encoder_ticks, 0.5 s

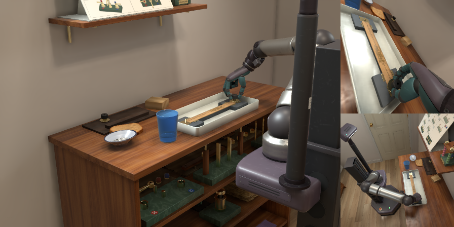R joints 83 52 61 76 -9 62 -72, 488 -327 50, -1 0 -100, 80 60 -1, 22, tips 13 29 124, 24 65 126, 6 66 125, -10 41 58, -21 40 53. Torso joints 506. Base. Camera -575 1205 642, 65 -68 -34, -73 -68 -3
2994,2638,2741,2915,1942,2750,1226,22,13,29,124,24,65,126,6,66,125,-10,41,58,-21,40,53,506,0,0,2048

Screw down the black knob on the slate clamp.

2826,2348,2424,3173,1974,2313,1885,6,18,43,121,23,55,123,6,61,123,-10,42,56,-21,41,51,506,0,0,2048
